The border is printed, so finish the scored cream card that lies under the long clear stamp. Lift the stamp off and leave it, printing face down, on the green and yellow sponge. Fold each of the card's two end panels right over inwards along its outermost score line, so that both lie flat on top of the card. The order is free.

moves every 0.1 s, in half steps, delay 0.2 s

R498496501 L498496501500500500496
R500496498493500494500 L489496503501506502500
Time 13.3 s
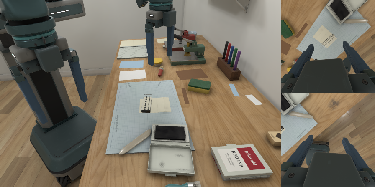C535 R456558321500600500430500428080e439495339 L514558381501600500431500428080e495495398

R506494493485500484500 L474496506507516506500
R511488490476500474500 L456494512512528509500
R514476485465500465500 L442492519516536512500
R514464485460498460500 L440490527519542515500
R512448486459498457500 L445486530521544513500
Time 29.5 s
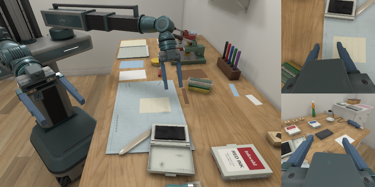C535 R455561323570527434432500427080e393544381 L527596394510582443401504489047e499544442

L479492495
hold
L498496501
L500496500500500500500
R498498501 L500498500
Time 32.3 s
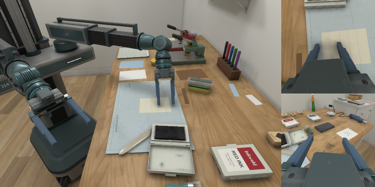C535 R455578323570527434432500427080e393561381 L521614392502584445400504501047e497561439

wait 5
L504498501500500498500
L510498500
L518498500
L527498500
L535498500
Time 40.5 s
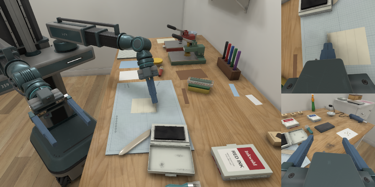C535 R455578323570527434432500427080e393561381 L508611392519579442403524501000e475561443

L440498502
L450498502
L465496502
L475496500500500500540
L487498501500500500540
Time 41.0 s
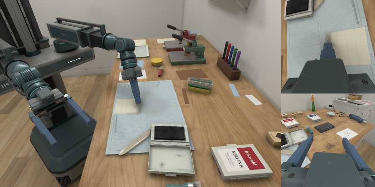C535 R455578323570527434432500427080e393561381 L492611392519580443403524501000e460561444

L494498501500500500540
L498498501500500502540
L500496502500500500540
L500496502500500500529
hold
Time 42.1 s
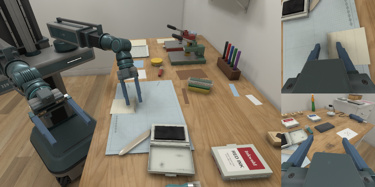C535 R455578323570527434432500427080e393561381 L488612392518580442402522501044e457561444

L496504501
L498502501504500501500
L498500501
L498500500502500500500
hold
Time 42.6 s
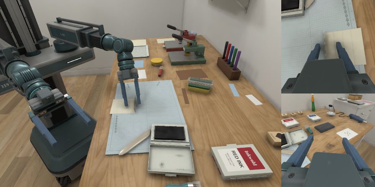C535 R455578323570527434432500427080e393561381 L487613392512582445401516501043e459561443

hold
L498496501504500484493
L496494501505498470485
L492496500511498464500
L489498502514496466477
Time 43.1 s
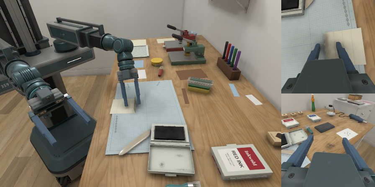C535 R455578323570527434432500427080e393561381 L487613392515582445402518501043e458561443

L489500502513498479500
L496500499506498491487
L494502501501500506500
L494502501494502517500
L491504502491504527500
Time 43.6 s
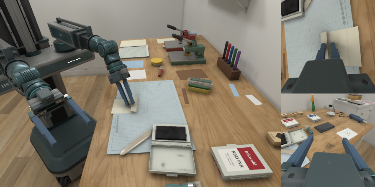C535 R455578323570527434432500427080e393561381 L484613392534581453408539501013e445561440

L489504502492504531500
L489504502494502534500
L496502499496502534500
L496502499497502530500
L496500499500500525500
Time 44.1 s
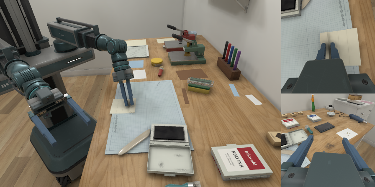C535 R455578323570527434432500427080e393561381 L483614392515583447402518501012e455561442

hold
L498498500
hold
hold
L498494501498500501500
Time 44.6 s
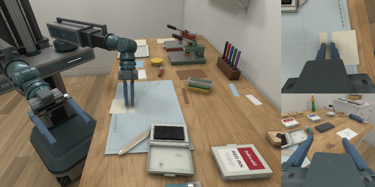C535 R455578323570527434432500427080e393561381 L483614392501584446400501501013e463561442

L496492501495500503533
L479492501
L460494503498502501500
L446496503499502504500
L442496502
L446496501499500504500
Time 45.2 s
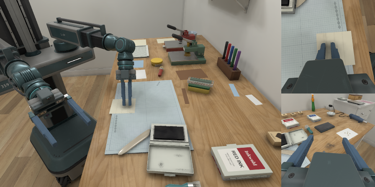C535 R455578323570527434432500427080e393561381 L479613392499583444400500501016e460561444

L456496502499500504500
L473500502501500502500
L489502502504500501500
L498502501504500501500
L500502502504500501500
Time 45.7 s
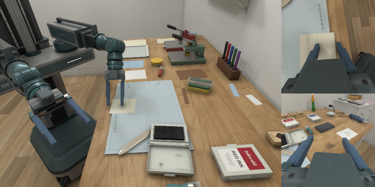C535 R455578323570527434432500427080e393561381 L468613393496582443400497501046e451561445

hold
L500500502
hold
L500500502502500500500
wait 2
L500502502502500492497
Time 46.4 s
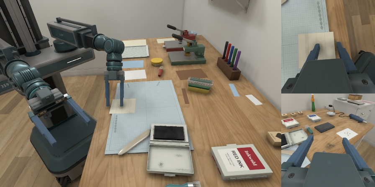C535 R454578323570527434432500427080e393561381 L467614393497584446400497501046e451561444

L500504502504500484500
L500504502507500481500
L500504502506500485497
L502502500
L504500501502500499497
hold
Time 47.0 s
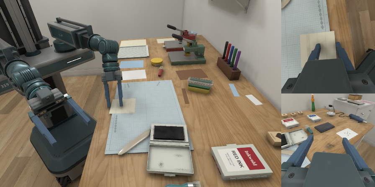C535 R455578323570527434432500427080e393561381 L468615393507585448400509501041e445561443

hold
L502500500501500502497
hold
hold
L502500500501500502500
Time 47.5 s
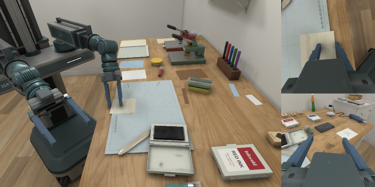C535 R454578323570527434432500427080e393561381 L468615393508585448401510501038e445561443

L502498500499500512500
L502496500496500524500
L502494500497500528500
L502494500497500528500
L502494500500500527497
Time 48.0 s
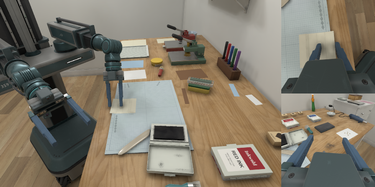C535 R454578323570527434432500427080e393561381 L468614393502585447400503501037e449561443

L502494500502500525496
L502494500504500526500
L504494501506502528500
L504494501511502529500
L504496499513504530500
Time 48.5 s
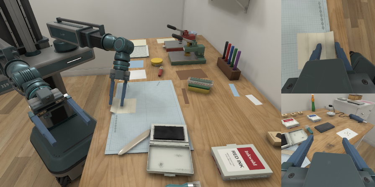C535 R454578323570527434432500427080e393561381 L469613393480582446403478501035e460561442

L504496499520506529497
L504496499522508528500
L502498500516506518500
hold
hold
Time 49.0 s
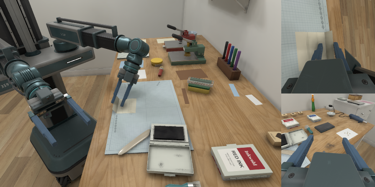C535 R454578323570527434432500427080e393561381 L470612393457581459412453501029e475561434

L500502500494498490500
L500504500490496483500
L500504500486494480500
L502502500488494481500
L502504500491496479500
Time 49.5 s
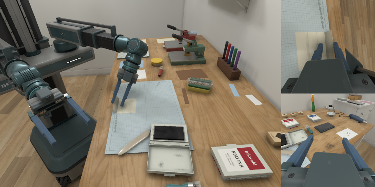C535 R454578323570527434432500427080e393561381 L470612393462581455409459502029e474561435

L502504500493496480500
L502504500495496480500
L502504499495498478495
L502506500497498470500
L502506499498498467489
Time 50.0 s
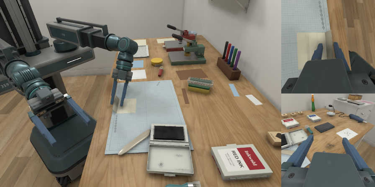C535 R454578323570527434432500427080e393561381 L469613393478582447403475502029e464561441

L506504499500500475500
L506502499500500492486
L506498499501500502500
L506498499501500506500
L508498500501500504500
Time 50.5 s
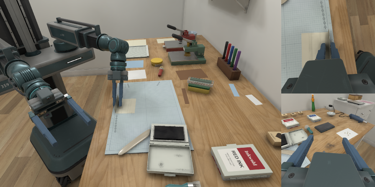C535 R455578323570527434432500427080e393561381 L470614393493584446400493501013e455561443

L510498500
L512494501498500508500
L510490500496498517500
L508486500497498520500
L504486501496500517487
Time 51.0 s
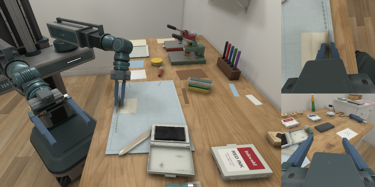C535 R455578323570527434432500427080e393561381 L472614393489583446401488502013e459561443

L502488500
L500492500497500503500
L506494501
L516496502
L531496501
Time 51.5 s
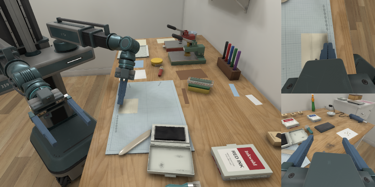C535 R455578323570527434432500427080e393561381 L473612393480580443403477502000e465561443

L543496500498498500500
L556496499
L562496499
L564498499
L564498499
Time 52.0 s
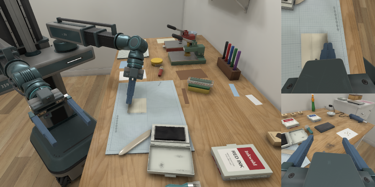C535 R455578323570527434432500427080e393561381 L484611392480579443403477501000e473561443

L558498500
L551498500
L537496499
L525496500500500500540
L510498500500500500540
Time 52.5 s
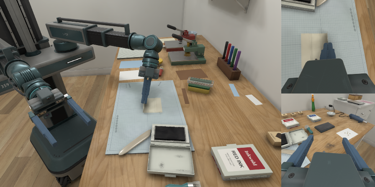C535 R455578323570527434432500427080e393561381 L499611392480579443403477501000e488561441

L502498500500500500540
L498496501500500500540
L500496502500500500540
L500498502500500498535
hold
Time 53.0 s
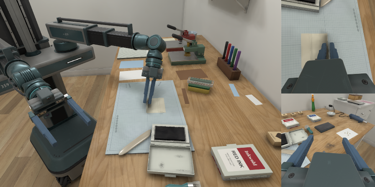C535 R455578323570527434432500427080e393561381 L501611392480579443403476501016e492561441

L498496500500500500500
L500496500500500500500
L508500500500500492500
L516502502499500485500
L512502501501500486500
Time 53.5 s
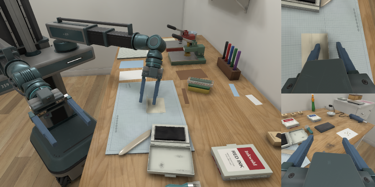C535 R455578323570527434432500427080e393561381 L502612392481580443403477501044e492561441

L508504500502500490500
L502504500505500497500
L500502500504500499500
hold
hold
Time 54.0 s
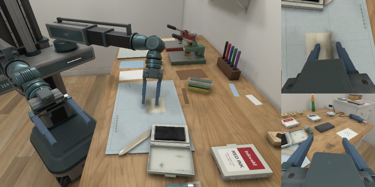C535 R455578323570527434432500427080e393561381 L504613392487582445401485501044e490561440

hold
L500496500504502515492
L504494501508502529484
L506494499512504536500
L506494499514504534482
L508496500511504521500
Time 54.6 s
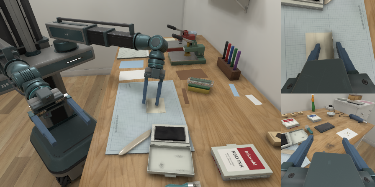C535 R454578323570527434432500427080e393561381 L505613392480582447403477501038e496561438

L506496499506502508493
L504500501499500494500
L504502501494498482500
L503502503492498473500
L506504501491496469500
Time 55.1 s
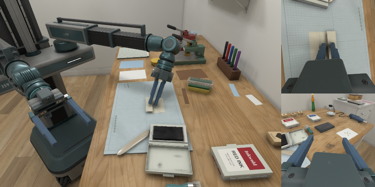C535 R455578323570527434432500427080e393561381 L507613392467582453407463501012e505561434

L506504501492498465500
L506504501494498466500
L502502500497500470500
L502500500500500475500
L500500500499500485500
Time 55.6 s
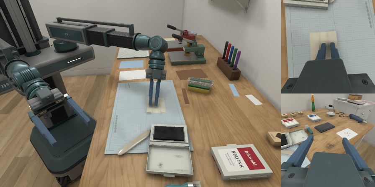C535 R455578323570527434432500427080e393561381 L508614392490584446401489501012e492561438

hold
hold
L502494500496500499500
L500488502492500500537
L496480501485500501500
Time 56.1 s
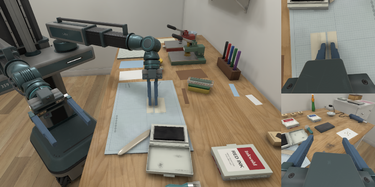C535 R455578323570527434432500427080e393561381 L508614392500584446400500501013e486561439

L493474502484500500540
L495474503484500500540
L498476501486500499540
L498484500490500500536
hold
